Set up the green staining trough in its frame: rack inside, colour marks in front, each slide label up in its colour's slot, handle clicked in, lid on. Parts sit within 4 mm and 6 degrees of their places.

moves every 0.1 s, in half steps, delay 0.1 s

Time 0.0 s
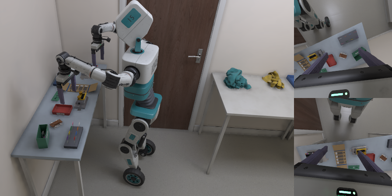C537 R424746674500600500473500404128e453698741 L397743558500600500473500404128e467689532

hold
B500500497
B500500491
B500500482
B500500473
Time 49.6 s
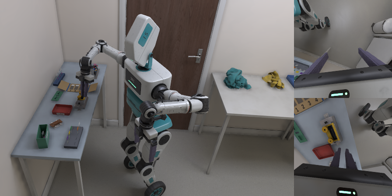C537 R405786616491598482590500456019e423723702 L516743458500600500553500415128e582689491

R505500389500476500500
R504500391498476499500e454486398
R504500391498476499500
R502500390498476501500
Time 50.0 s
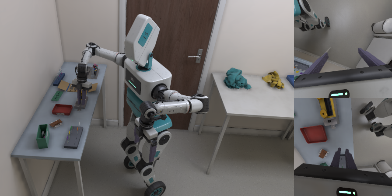C537 R406786591495598481596500473019e410720679 L516743458500600500553500415128e582689491

R504502391498476501500
R504506393498476501500
R503512395498478499500
R501522402498484499500e502508407
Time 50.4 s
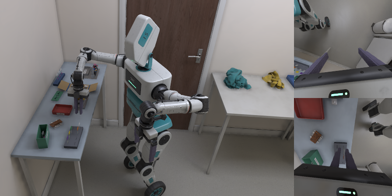C537 R407786567498598480600500491019e405720656 L516743458500600500553500415128e581690492

R500532419499492502500
R500534448
R498532477
R498518493
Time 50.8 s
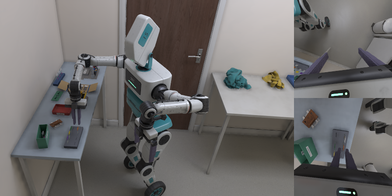C537 R408792549500598480600500499019e406723638 L516743458500600500553500415128e582689491

R498506499
hold
hold
hold
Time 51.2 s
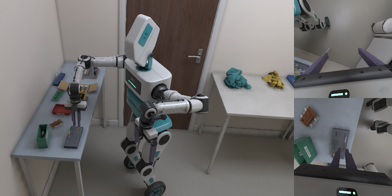C537 R407795548500598480600500499019e407724637 L516743458500600500553500415128e582689491

R499510502
R499522502
R499524502
R500520500
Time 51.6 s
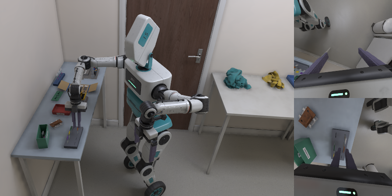C537 R407798549500598480600500499019e407726637 L516743458500600500553500415128e582689491

R500512500
hold
hold
R500500500500500500481
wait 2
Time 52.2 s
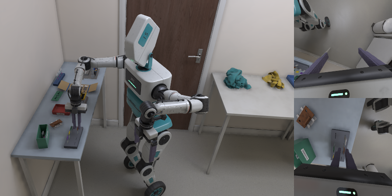C537 R407800549500598480600500499019e407727637 L516743458500600500553500415128e582689491

hold
hold
hold
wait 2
R500482500
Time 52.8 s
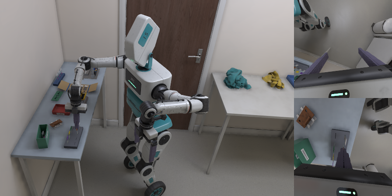C537 R407800549500598480600500499000e407727637 L516743458500600500553500415128e582689491

R500462500
R500438500500506500500
R500422500500514500500e503456505
R499416502500516500500e504452501
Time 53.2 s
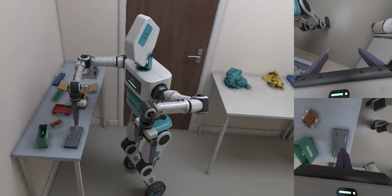C537 R407790548499598479600500496000e406724638 L516743458500600500553500415128e582689491

R499420510500516500500e504456509
R498434535500518500500
R498454564500518500500
R496468586500518500500
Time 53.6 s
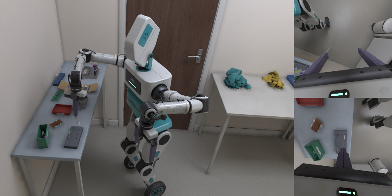C537 R407774554496598479598500482000e407714641 L516743458500600500553500415128e581690492

R496482603501520498500
R496490609501522498500
R495496611502522499500e514500604
R496500609502522499500
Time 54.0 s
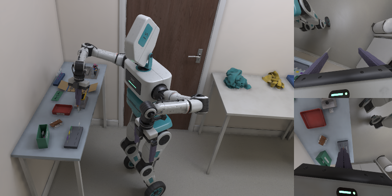C537 R406770577493598480594500467000e407713662 L516743458500600500553500415128e581690492

R498502610502522499500
R497502612502520499500
R497500612502520499500
R497500612502522501500
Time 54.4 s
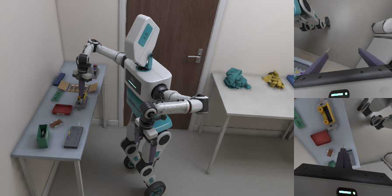C537 R405770601490598482588500452000e413715685 L516743458500600500553500415128e582690491

R496500609500522500500
R496502609501522498500
R496502609502522499500
R495500611502522499500
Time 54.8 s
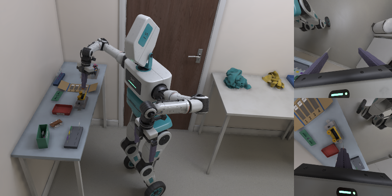C537 R404770626487598483578500437000e427721706 L516743458500600500553500415128e582690491

R497500612502520501500
R498500610502520501500
R496500609502522499500e578536539
R495500611502522499500e576538532
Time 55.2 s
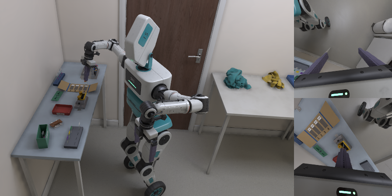C537 R404770651484598486567500425000e446728721 L516743458500600500553500415128e581690491

R495500611502522501500e576534526
R498502610502522501500e577522522
R498502610502522501500e576498518
R497500612502522499500e571482514
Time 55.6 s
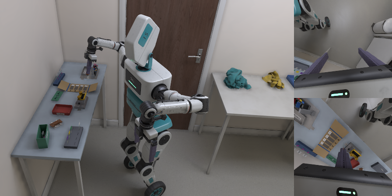C537 R403770675482598489553500415000e464735727 L516743458500600500553500415128e581690491

R496498609502522499500e564476510
R496500609502522501500
R497500612502522501500
R497500612502522501500
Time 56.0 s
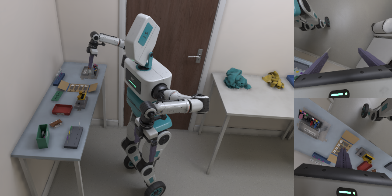C537 R402770700481598492538500408000e479732730 L516743458500600500553500415128e582689491

R496500609502522501500e529480502
R496500609502522501500e527474501
R498498610502522501500e515486500
R496500609502522501500e500494500
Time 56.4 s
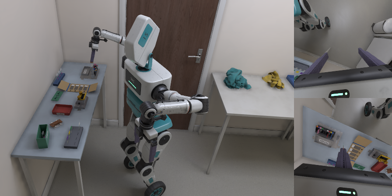C537 R401770725480598496522500402000e485729730 L516743458500600500553500415128e581690492

R496504609502522501500e494498500
R496506609502522501500
R496510609502522501500
R496518601502516501500
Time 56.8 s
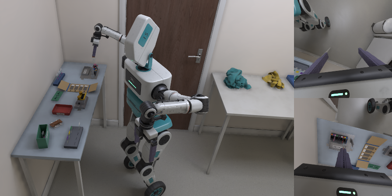C537 R401770750480598499505500400000e484727730 L516743458500600500553500415128e581690491

R496528586502510501500
R496542559
R496552534
R496556513
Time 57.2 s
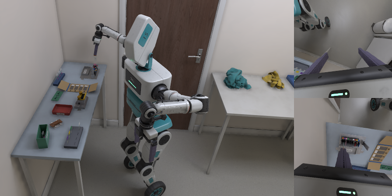C537 R401778766480598500499500400000e478727730 L516743458500600500553500415128e581690491

R498552501
R499536498
R500520500
R500508500
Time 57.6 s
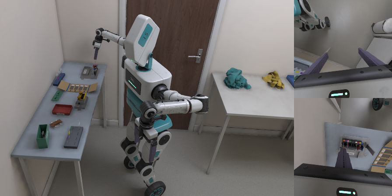C537 R400788767480598501499501400000e479730730 L516743458500600500553500415128e581690491

hold
hold
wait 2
R499504498
R499510498499502502500
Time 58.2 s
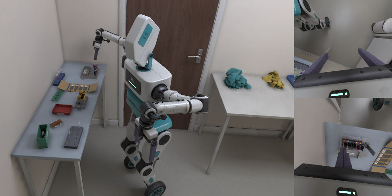C537 R400788767480598501499501400000e479730730 L516743458500600500553500415128e581690492

R499516498
R500522500
R500532500
R500542500
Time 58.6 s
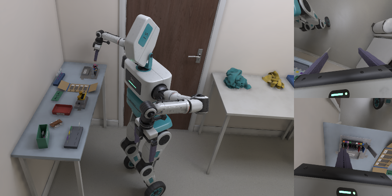C537 R400792767479598501498501400000e480731730 L516743458500600500553500415128e581690492

R500536500
R500526500500500500510
R500512500500500500509
hold
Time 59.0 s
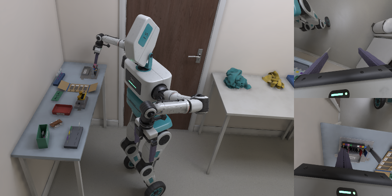C537 R400800767479598501498500400000e480734730 L516743458500600500553500415128e581690492

hold
R500500500
hold
hold
